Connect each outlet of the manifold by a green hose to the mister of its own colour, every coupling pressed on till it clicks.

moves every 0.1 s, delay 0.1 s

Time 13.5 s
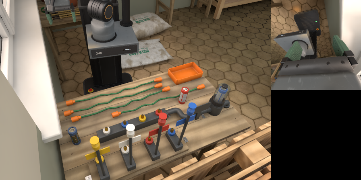C547 R421620463501600500403501477094e463554534

hold
B505500500
B518500500
B533500500
B545500500
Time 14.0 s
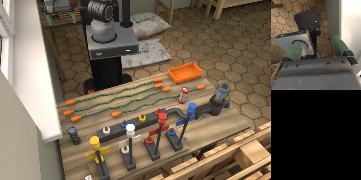C547 R422620458501600500403501477094e464554531

B550500500
B548500500
B538500501
B523500501
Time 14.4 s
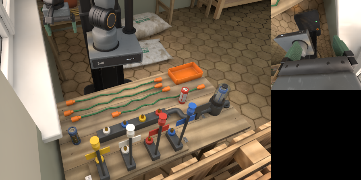C547 R427620437501600500403501477094e469554511

hold
hold
hold
hold
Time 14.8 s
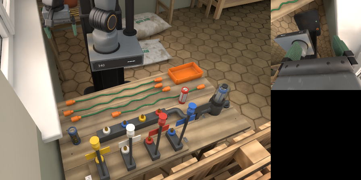C547 R428620434501600500403501476094e470554505

R517506499502504499460
R534512499504507497460
R547517498506510495460
R554520498507513494500
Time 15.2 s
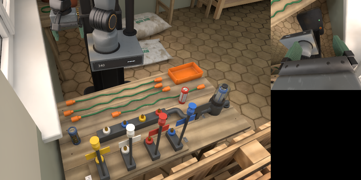C547 R441624434505600506401505486094e468555507

R558521498508514494500
R560520498508515494500
R560520497507515494500
R560521498507514494500
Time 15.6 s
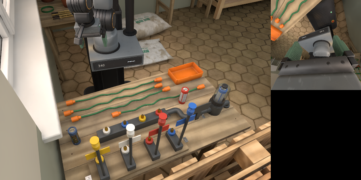C547 R463632433513598515401512506089e464554506

R560520498507514494460
R560520497508515495462
R560520497508515495500
R560520497508516495500
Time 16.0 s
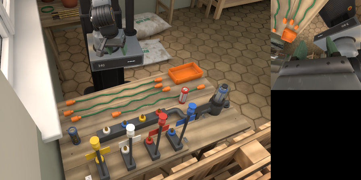C547 R489641433523595522406516529053e462553496

R561519497509518495500
R561519497509519495500
R560519497509518495500
R560519497508517496500
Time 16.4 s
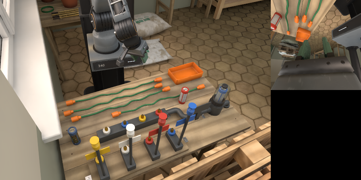C547 R515650432534590527417515554038e467554482

R561519497507516496500
R560519497507514497500
R559519497506513497500
R560519497505512497500
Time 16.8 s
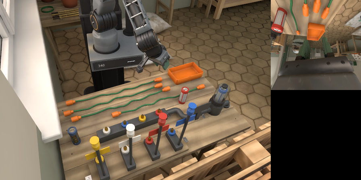C547 R541658432543585529432510573038e479558469

R560518497505511497500
R560518497505511497500
R558519497505510498500
R556518497504510498500
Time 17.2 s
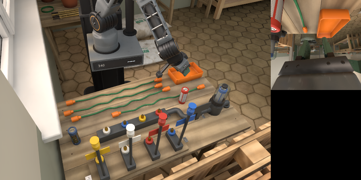C547 R567666431550582528445506583038e494567461

R552517497504509498500
R547516497504508498500
R539515497503508498500
R530514498502506498500
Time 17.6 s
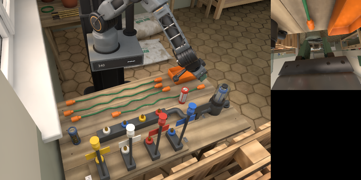C547 R589674431555579527456501590038e508578457

R517514499501504498500
R506513499
R500508499
R499502499500500500500
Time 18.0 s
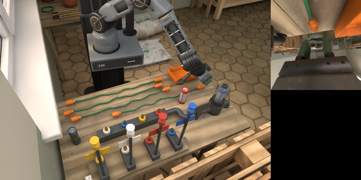C547 R595679430558578525460500592038e514585455

R500500499
hold
R499501500
R494508499
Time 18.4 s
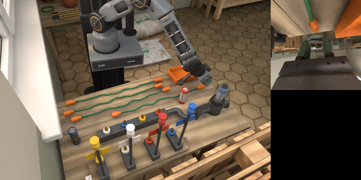C547 R595679430557578525460500592038e514585455

R491515497499501500500
R493519498
R498519500
R500515500
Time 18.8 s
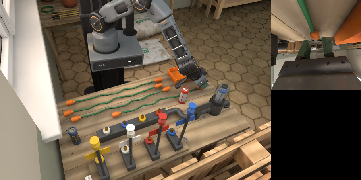C547 R592686429558578524461500592038e514587454

R500511500500500500462
R500506500
hold
hold
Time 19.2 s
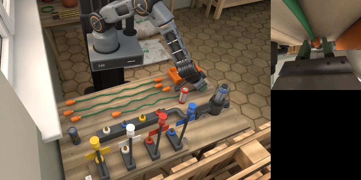C547 R592690429558578524461501592038e516590452

hold
hold
hold
hold
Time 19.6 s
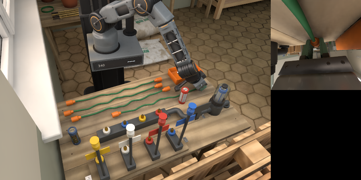C547 R592690429558578524461501592022e516590452

hold
R495484502497498503500
R489468504493495506500
R480460505488492510500
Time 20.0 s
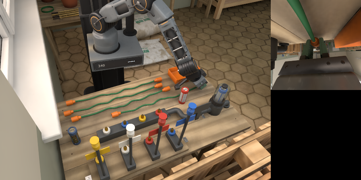C547 R591686430555581522459502591022e515588453

R471462504484490514500
R465465498481489517500
R462469489479488519500
R461475477479488520500
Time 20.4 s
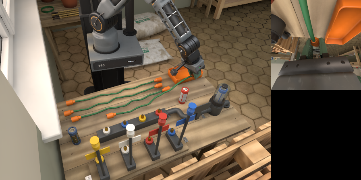C547 R578670430534594507444514581022e506573463

R460480468479489520500
R461484463480490519500
R462486460481491519500
R462488458481492519500
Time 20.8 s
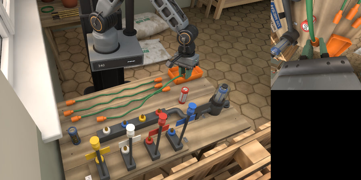C547 R561661416508598481427519565022e499567467

R462492456481492519500
R463499456480491519500
R465505456480491520500
R468511458480491520500
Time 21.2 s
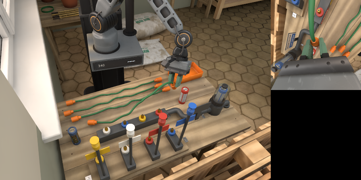C547 R545659397487587453414514550022e497567465

R471515460481492520500
R478519469484493516500
R485520479488495512500
R492517490493497507500
